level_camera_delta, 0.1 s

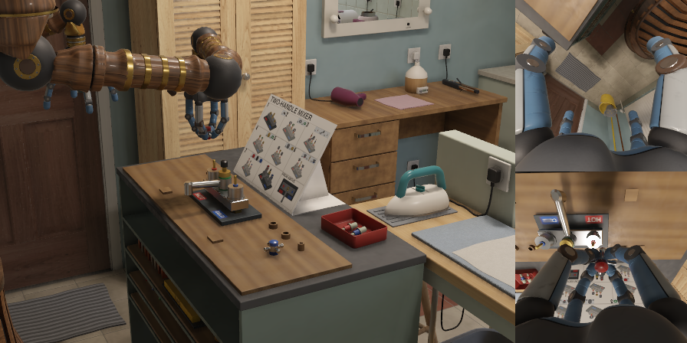R -157 661 2128, 0 100 1, 33 -1 94, 18, tips 0 -18 178, 19 0 179, 0 19 178, -18 0 178. L -577 601 2293, 0 100 0, 43 0 -90, 195, tips 0 110 179, 110 0 179, 0 -110 179, -110 0 179. Base. Camera 884, 0 35 94, 100 1 0

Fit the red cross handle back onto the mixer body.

R518508484499500500485t500512493i481499489m501483490r517501490 L500500500500500500500 B500500500
